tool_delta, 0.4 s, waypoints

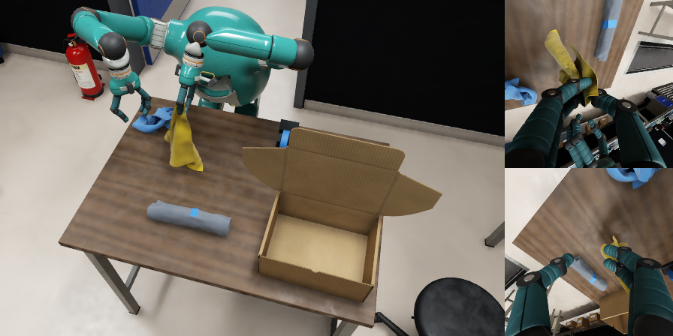R -363 919 894, 4 99 -11, 78 3 63, 44, tips 0 -31 146, 12 30 147, -12 30 147. L -211 889 881, -29 87 -39, -14 -45 -88, 0, tips 0 0 143, 12 -4 148, -12 -6 147. Base. Camera 1184, 1 80 60, 100 -1 0

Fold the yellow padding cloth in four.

R523503510494481486501t500499500i500501500m500501500 L497509483493505503501t500479486i500523487m500521488 B500500500
